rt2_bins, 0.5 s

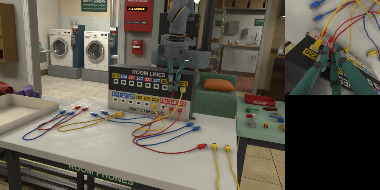R 409 87 156, -11 -3 -99, 98 -19 -11, 18. Base. Camera 1434 292 396, -92 -30 -26, -32 94 5

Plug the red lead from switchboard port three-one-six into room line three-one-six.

0 122 128 128 128 128 128 235 128 128 128
